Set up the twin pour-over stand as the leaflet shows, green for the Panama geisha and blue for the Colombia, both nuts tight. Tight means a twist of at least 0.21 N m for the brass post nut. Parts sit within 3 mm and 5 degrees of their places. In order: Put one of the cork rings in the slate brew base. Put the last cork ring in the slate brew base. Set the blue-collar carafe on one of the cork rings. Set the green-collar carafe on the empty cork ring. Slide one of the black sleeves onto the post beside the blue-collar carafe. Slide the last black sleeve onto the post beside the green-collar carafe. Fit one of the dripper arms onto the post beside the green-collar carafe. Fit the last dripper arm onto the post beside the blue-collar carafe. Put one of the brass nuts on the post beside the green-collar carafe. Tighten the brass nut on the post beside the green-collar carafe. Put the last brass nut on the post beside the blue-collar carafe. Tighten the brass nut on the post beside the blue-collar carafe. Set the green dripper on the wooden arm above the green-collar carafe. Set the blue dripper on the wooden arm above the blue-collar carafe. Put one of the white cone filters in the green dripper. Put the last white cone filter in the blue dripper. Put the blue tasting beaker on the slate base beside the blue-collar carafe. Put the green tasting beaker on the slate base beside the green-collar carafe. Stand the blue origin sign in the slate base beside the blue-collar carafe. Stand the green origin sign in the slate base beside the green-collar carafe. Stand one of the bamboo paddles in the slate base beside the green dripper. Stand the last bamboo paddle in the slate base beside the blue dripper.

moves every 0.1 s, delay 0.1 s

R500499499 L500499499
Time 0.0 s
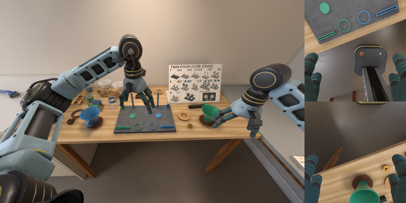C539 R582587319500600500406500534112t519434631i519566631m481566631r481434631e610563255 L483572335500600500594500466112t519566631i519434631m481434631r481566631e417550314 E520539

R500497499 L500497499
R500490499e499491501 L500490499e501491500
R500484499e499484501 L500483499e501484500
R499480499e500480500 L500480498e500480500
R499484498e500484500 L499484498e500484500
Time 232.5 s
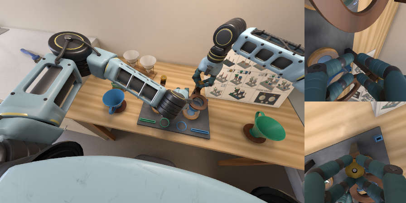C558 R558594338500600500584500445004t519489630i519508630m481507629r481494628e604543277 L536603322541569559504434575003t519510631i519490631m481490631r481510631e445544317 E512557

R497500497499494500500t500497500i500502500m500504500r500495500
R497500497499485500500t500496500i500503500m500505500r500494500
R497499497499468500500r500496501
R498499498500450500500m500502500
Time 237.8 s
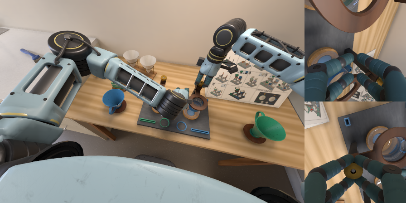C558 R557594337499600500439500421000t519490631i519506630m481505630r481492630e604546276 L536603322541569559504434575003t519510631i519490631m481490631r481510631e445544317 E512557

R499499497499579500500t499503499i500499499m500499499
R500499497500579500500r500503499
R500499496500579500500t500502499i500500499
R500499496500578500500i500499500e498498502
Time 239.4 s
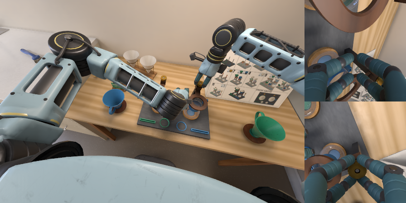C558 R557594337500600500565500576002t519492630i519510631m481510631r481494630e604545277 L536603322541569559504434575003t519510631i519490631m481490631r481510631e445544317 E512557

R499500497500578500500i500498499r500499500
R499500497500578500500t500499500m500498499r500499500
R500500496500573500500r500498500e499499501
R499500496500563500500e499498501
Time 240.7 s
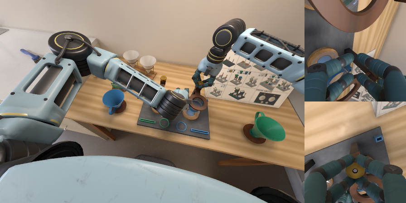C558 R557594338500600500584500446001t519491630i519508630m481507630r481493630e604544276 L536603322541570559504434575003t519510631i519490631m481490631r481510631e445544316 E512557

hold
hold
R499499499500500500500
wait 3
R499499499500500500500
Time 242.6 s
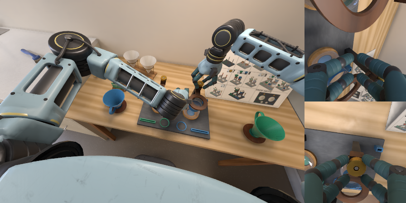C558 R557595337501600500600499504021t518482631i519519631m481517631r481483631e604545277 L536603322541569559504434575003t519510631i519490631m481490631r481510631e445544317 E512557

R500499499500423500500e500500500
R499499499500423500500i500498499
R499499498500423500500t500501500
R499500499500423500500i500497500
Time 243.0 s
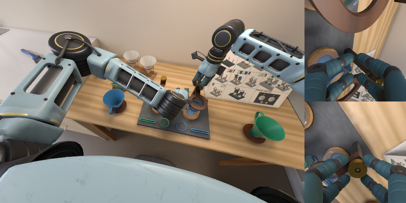C558 R557595337501600500565499576020t519483631i519519631m481517631r481483631e604545277 L536603322541569559504434575003t519510631i519490631m481490631r481510631e445544317 E512557

R500500499500424500500i500498500e500500500
R500500499500431500500
R499499499500441500500
R499499499500460500500
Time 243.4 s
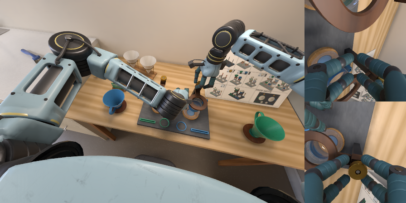C558 R557595337500600501492499600017t519483631i519517631m481517631r481483631e604545277 L536603322541569559504434575003t519510631i519490631m481490631r481510631e445544317 E512557

hold
hold
R498500499500497500500
Rm500499501
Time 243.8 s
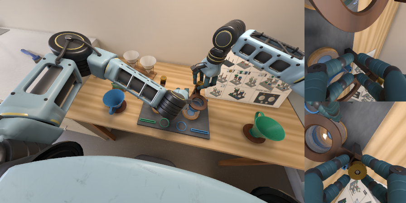C558 R557595337500600501466499594017t519483631i519517631m481517631r481483631e604546276 L536603322541569559504434575003t519510631i519490631m481490631r481510631e445544317 E512557

hold
hold
Rt500505500i500495500m500499500r500504500
Rm500499499
Rt500505500r500504500
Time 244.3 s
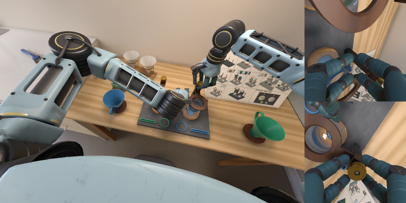C558 R557595337500600501466499594014t519486631i519515631m481518632r481485631e604546276 L536603322541569559504434575003t519510631i519490631m481490631r481510631e445544317 E512557

Rt500504500i500496500r500504500
Rt500502499i500498499m500496498r500501499
Rt500504498i500494498m500491497r500506498
Rt500506496i500490495m500486495r500510495
Rt500506497i500490495m500485495r500511495
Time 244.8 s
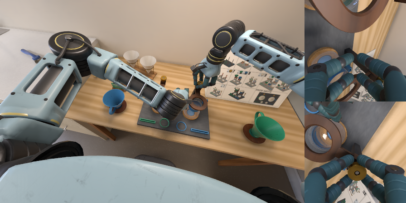C558 R557595337500600501466499594002t519491630i519509630m481517631r481489630e604546276 L536603322541569559504434575003t519510631i519490631m481490631r481510631e445544317 E512557

Rt500505498i500491496m500486495r500510496
Rt500501500i500496498m500492497r500504498
R498498497t500503499i500493497m500490496r500507497
Rt500504499i500492497m500489496r500507497
R498498497500501500500
R498498497500509500500
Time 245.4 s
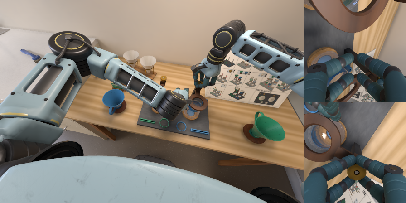C558 R557595337500600501466499594000t519494629i519507629m481512630r481492629e604546276 L536603322541569559504434575003t519510631i519490631m481490631r481510631e445544317 E512557

R498498497500520500500i500491496r500508497
R498498498500539500500t500504498
R498498498500556500500e497497503
R498498498500568500500
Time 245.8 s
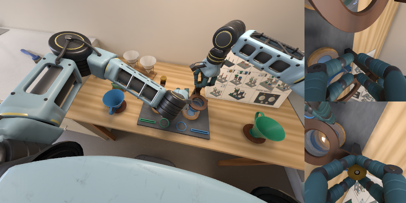C558 R557595337500600501489499599000t519495629i519507629m481511630r481494628e604546276 L536603322541569559504434575003t519510631i519490631m481490631r481510631e445544317 E512557

R498498498500574500500
R499498498500577500500
R499498498500578499500e498497501
R500498497500578499500
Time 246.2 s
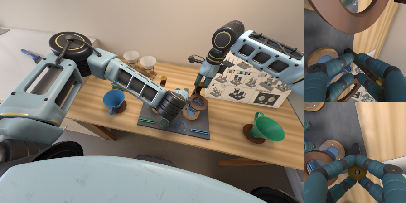C558 R557596337500600500562500579000t519495629i519507629m481511630r481495628e604546276 L536604322541569559504434575003t519510631i519490631m481490631r481510631e445544316 E512557

R500498497500576499500m500490496
R500498496500565500500
R500498496500551500500
R500498495500533500500
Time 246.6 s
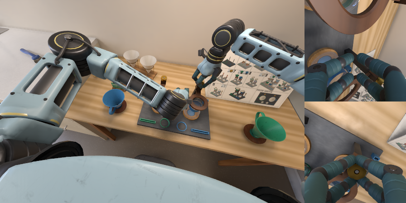C558 R557595337501600500598499521000t519495629i519507629m481509630r481495628e604544276 L536603322541570559504434575003t519510631i519490631m481490631r481510631e445544316 E512557

hold
Ri500492497
R499498495m500493497r500505498
Rt499504499m500494497
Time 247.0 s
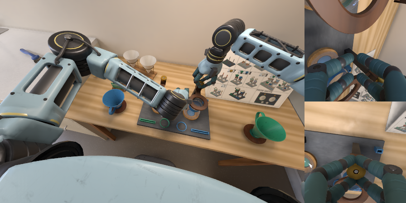C558 R557595337501600500600499493000t519494629i519507629m481508629r481495628e604545276 L536603322541570559504434575003t519510631i519490631m481490631r481510631e445544316 E512557

hold
R499498495500503500500i500493497m500495498r500505498
R499498495500517500500t500503498r500504498e498497502
R499498495500530500500t500502499i500495498m500496499r500503499e498497502
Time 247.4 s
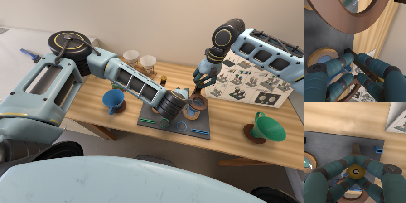C558 R557595337501600500600499491000t519494630i519506630m481508629r481495629e604544276 L536603322541570559504434575003t519510631i519490631m481490631r481510631e445544316 E512557

R499498495500530500500i500496498m500497499r500502499
hold
hold
Rm500498499
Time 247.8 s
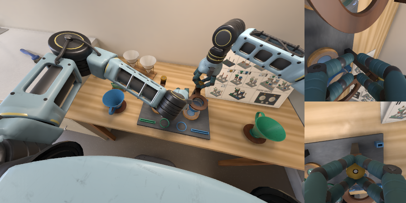C558 R557595337500600500594500466000t519493630i519506630m481507629r481494629e604544276 L536603322541570559504434575003t519510631i519490631m481490631r481510631e445544316 E512557

hold
hold
R498499495499515500500
R498499495499527500500
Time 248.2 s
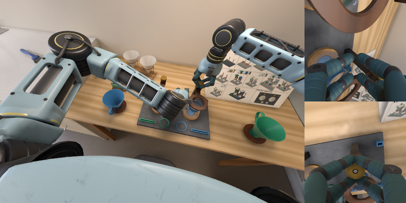C558 R557595337500600500593500463000t519493630i519506630m481508630r481493629e604544276 L536603322541570559504434575003t519510631i519490631m481490631r481510631e445544316 E512557

R498499495499527500500
R498499495500518500500
hold
hold
